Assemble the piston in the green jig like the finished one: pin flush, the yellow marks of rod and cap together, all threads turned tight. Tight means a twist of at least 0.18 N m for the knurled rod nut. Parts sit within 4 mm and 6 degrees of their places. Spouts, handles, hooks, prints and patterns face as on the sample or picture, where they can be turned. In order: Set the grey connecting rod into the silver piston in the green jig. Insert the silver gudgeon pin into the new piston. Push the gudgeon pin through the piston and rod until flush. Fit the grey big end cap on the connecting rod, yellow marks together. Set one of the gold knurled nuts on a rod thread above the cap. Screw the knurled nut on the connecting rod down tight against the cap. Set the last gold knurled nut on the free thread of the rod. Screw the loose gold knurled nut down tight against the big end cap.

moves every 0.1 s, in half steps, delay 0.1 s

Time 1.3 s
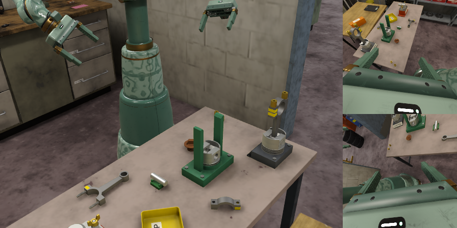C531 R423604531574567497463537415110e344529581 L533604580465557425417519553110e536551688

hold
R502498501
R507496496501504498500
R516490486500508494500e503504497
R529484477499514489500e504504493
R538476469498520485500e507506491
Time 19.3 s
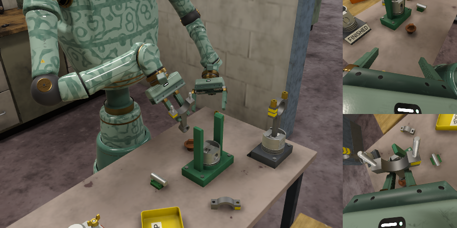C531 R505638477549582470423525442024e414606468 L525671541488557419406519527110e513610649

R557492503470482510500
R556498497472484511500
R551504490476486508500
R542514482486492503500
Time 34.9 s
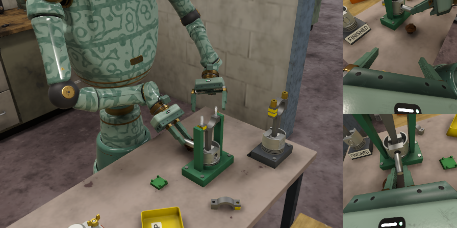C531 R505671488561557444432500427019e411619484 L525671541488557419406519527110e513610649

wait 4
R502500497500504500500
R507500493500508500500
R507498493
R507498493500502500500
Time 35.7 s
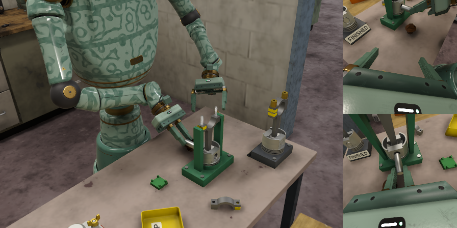C531 R506671487559557442430500429019e413619485 L525671541488557419406519527110e513610649

R507498493
R509500494
R508500491
R508500491
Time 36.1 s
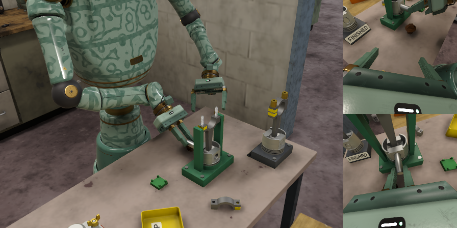C531 R507671486558557442429501429019e414619485 L525671541488557419406519527110e513610649

R508500491
R508502491
hold
hold
hold
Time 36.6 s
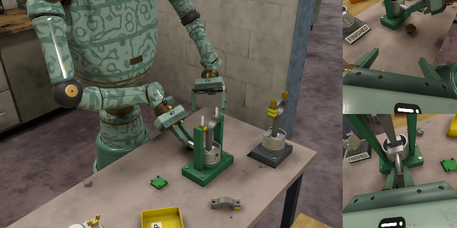C531 R508671486558557442429501429019e414618485 L525671541488557419406519527110e513610649

R509502489
R511502486
R513502482
R517502480500500500500
R517502480
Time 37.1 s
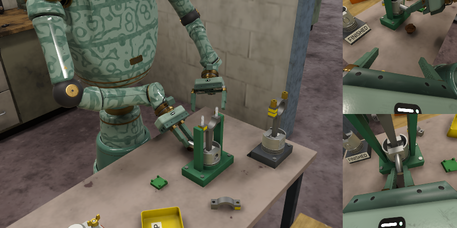C531 R508671485558558443430501429019e415618485 L525671541488557419406519527110e513610649

R517500480
hold
hold
hold
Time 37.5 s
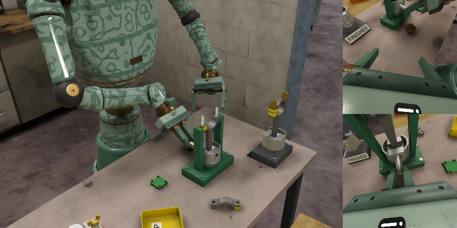C531 R509671485558558443430501429019e416618485 L525671541488557419406519527110e513610649

R514500481
R517500477500500500500
R519498477
R520500475
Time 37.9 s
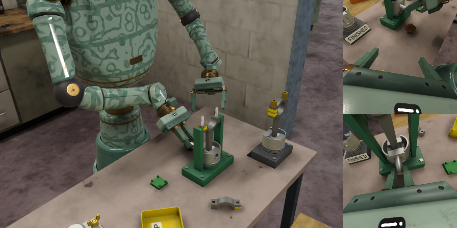C531 R510671484558559444430501429019e416618484 L525671541488557419406519527110e513610649

R522500473497502498500
R520500475
R519500477
R520500475
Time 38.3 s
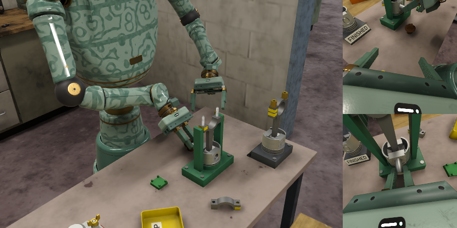C531 R511671483558559444430501429019e417617484 L524671542488557419406519527110e513610649

hold
hold
hold
hold
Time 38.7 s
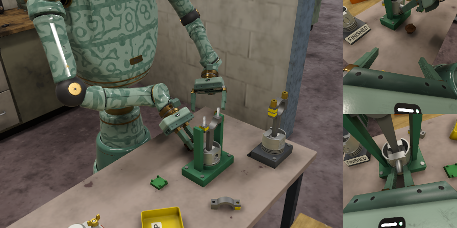C531 R512671482557559444430501429019e418617484 L525671541488557419406519527110e513610649

R518500476
R522500473495500497500
R524500470
R523500472
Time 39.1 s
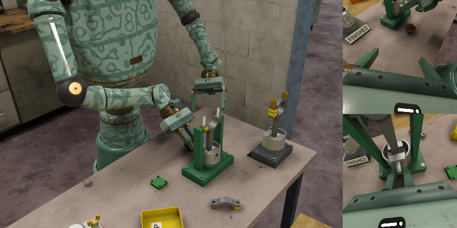C531 R513671481558559444430500429019e419616483 L525671541488557419406519527110e513610649

R520500475
R517502477
R511500483
R507500488
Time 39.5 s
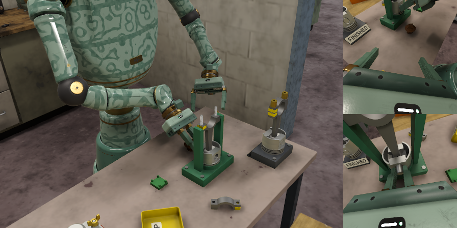C531 R514671480558559443430500429019e420616483 L525671541488557419406519527110e513610649

R503500492
R500500496
R499500497
hold
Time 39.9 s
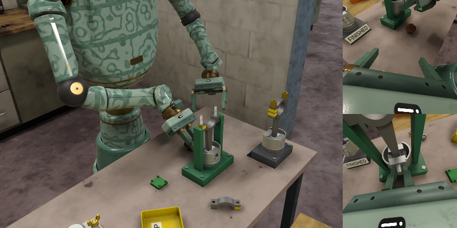C531 R514671480558558443430500429019e419616483 L525671541488557419406519527110e513610649

hold
R499500497498502499510
hold
hold
R500500500498500499500
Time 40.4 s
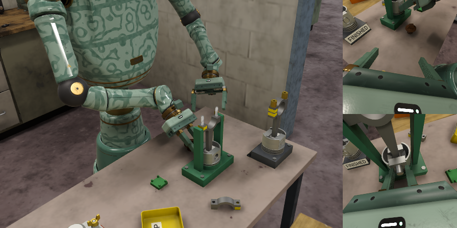C531 R514671479558558442429500429029e419616483 L525671541488557419406519527110e513610649

hold
hold
R497500501498500499500
R495498504498500496500
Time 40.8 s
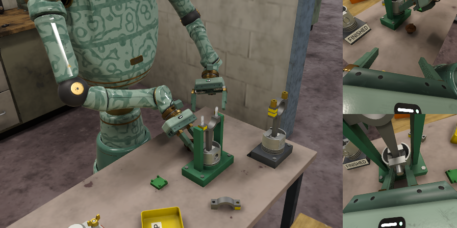C531 R514671479558557442429500429029e419616484 L525671541488557419406519527110e513610649

R493498507493498493500
R491498511489498488500
R488498511484498485500
R488496511484496485500
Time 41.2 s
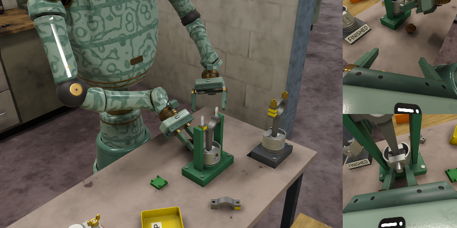C531 R512671481563547438430500428029e417618485 L525671541488557419406519527110e513610649

R490496512485496486500e494504506
R493498507490498489500
R495498504
R497498501498500499500
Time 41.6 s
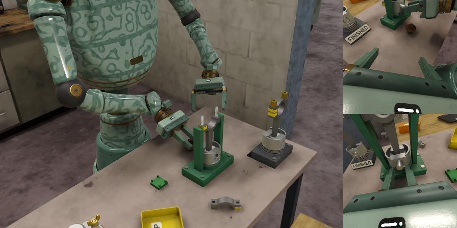C531 R511670483568538437432500427029e416619486 L525671541488557419406519527110e513610649

hold
hold
R499500502500500500479
hold
hold
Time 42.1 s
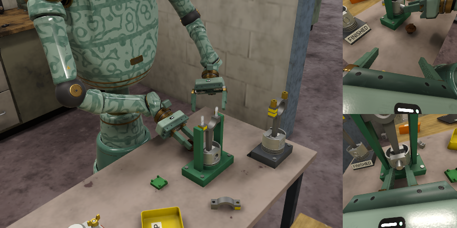C531 R510670483568537436432499427006e416619487 L525671541488557419406519527110e513610649

R500500500
hold
R504500498
R506500494
R509500489
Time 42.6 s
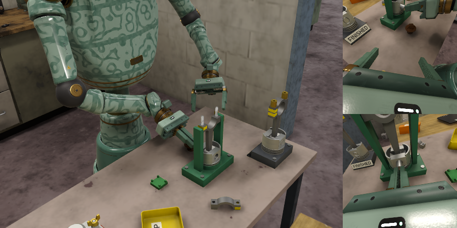C531 R511670482568537436432499427005e416619487 L525671541488557419406519527110e513610649

R513502487
R514504485
R518506478
R524506473
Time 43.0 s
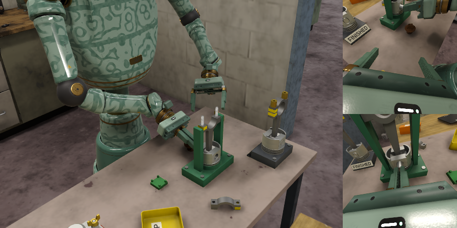C531 R512670482568537436432499427005e418618487 L524671542488557419406519527110e513610649

R526506469
R526506469
R525504471
R522504473
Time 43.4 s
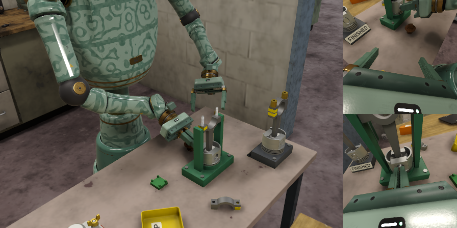C531 R515670479568537436432499427005e420618486 L525671542488557419406519527110e513610649

R518504476
hold
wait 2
R511504483495502497500
R505504489491502492500
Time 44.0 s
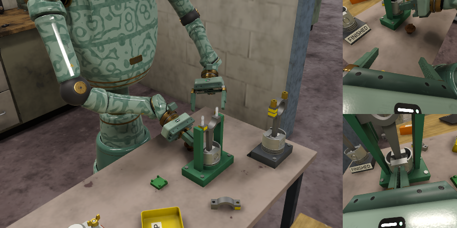C531 R515670479568536436432499427005e420618487 L525671542488557419406519527110e513610649

R501506491487500487500
R500508496485500483500
R503508495486500484500
R505510492490500489500
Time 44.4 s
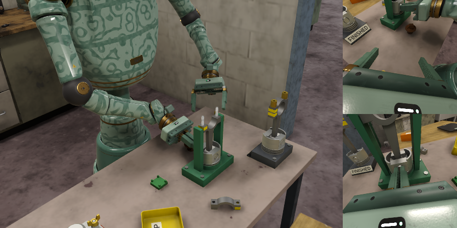C531 R515671479571522433431499427005e422620491 L525671541488557419406519527110e513610649

R512506489494500494500
R515506484
R519506481
R522506476
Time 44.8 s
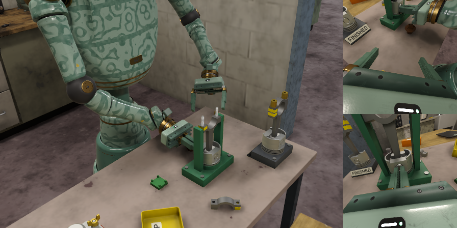C531 R515672478572516432432499427005e423620493 L524671542488557419406519527110e513610649

R522506476
R522506476
hold
R522508476
hold
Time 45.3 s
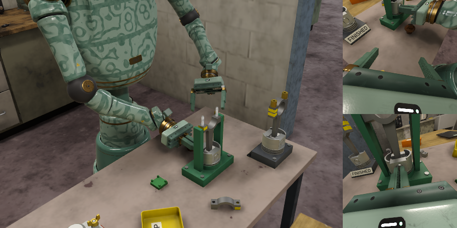C531 R516672478572515432431499427005e424620494 L524671542488557419406519527110e513610649

hold
R516506482
R509504489506500506500
R495500504510500511500
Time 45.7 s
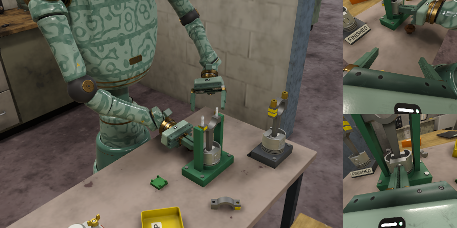C531 R516672478572516432431499427005e423620493 L525671541488557419406519527110e513610649

R480494516513500513500
R473490523513498513500
R473488523511500512500
R486492515507500507500e489496488
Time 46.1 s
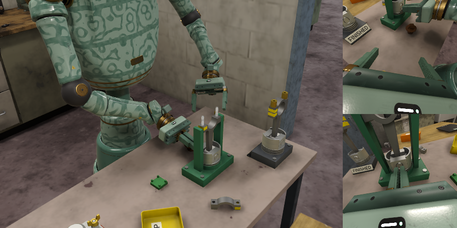C531 R512671482570528434432499427005e416620489 L525671541488557419406519527110e513610649

hold
hold
hold
R495492504502500504535
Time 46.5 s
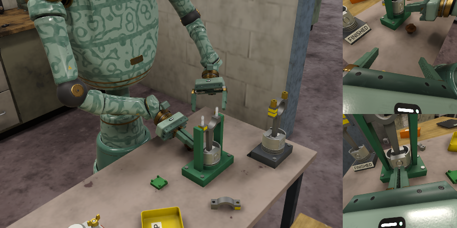C531 R511670483569531435432499427005e416620488 L525671541488557419406519527110e513610649

R489482510506500509500
R480472516511500512500
R474464522515500514500
R478468519513500513500
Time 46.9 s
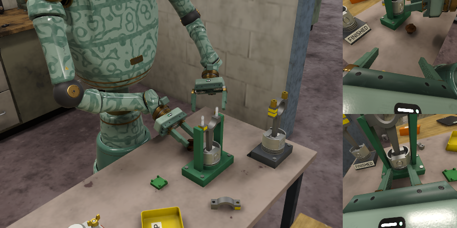C531 R508666486567539437432499427040e411619485 L525671541488557419406519527110e513610649

R486478515508500510500
R494488506
hold
R500500500500500500500
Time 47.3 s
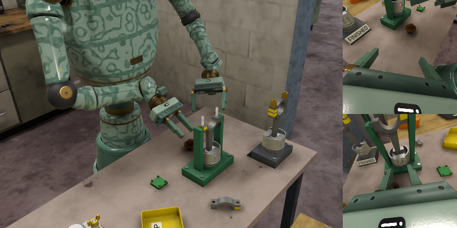C531 R505662488565547439432499427040e410619485 L525671541488557419406519527110e513610649

R500500500
hold
B501498506
B501495516
B501492528
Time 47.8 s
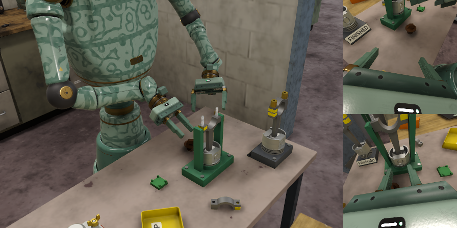C531 R506662488565547440433499426040e411619483 L525671542489557419405519526110e511610650

B502489539
B503486549
B504483558
B505481565
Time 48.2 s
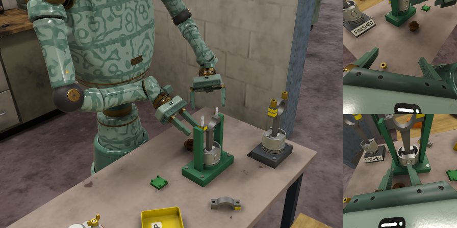C531 R512662493571547447441499419040e417619478 L525671548497557418403519516110e501610653

B505479572
B505479575
B506478577
B506477579
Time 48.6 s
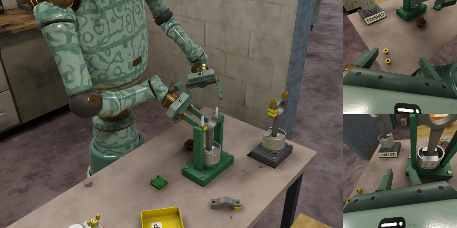C531 R524662504582547466462499408040e438619467 L524671561517557420402519493110e472610658

B505478578
B505479574
B505480569
B504482563
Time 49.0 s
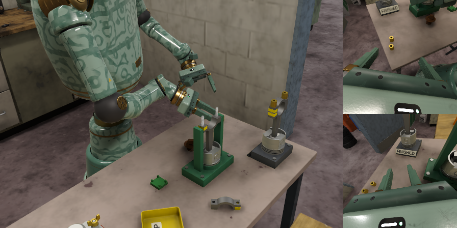C531 R532662518587547485484499401040e457619462 L519671573535557426406519471110e447610656

B504484556
B503486547
B502489536
B501493525
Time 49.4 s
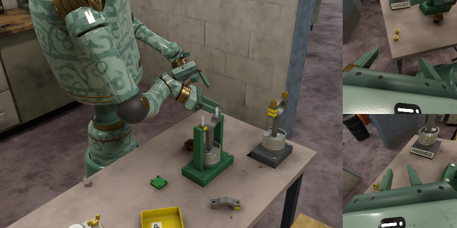C531 R537662528588547499500499400040e470619461 L515671580546557432412519456110e432610651

B501496513
hold
hold
hold
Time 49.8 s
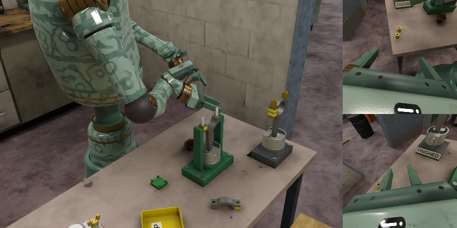C531 R537662530588547503503499400040e472619460 L514671582549557434414519453110e430610650

hold
R500486492501500504504
R499470480500500510500
R498446464500500518500
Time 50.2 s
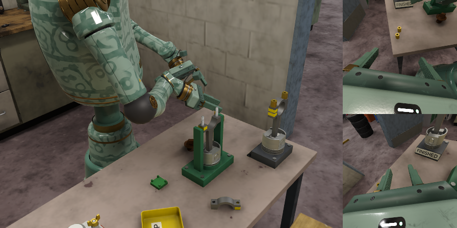C531 R537660529587548503503500400044e472619460 L514671582548557434414519453110e430610650

R499428451502500524500
R500420440502502528500
R499416434501502531500
R498418429499500533500e513464448
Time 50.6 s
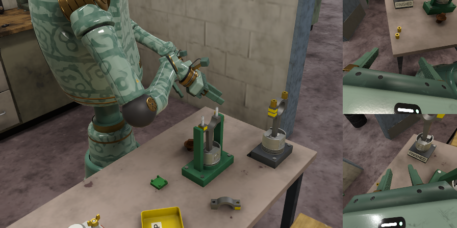C531 R537642516575566503502502400044e473613446 L514671582548557434414519453110e430610650

R498424422501500533500e516458445
R499430418501502531500e515454443
R498438412499502531500
R499444406499502531500
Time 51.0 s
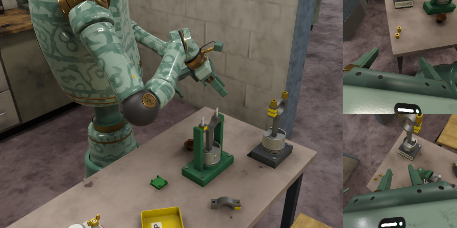C531 R536628501560580504502503400044e475606437 L514671582548557434414519453110e430610650

R500450402499502531500
R499462398499502533500
R500474393501502533500
R499490389501502533500e467442446
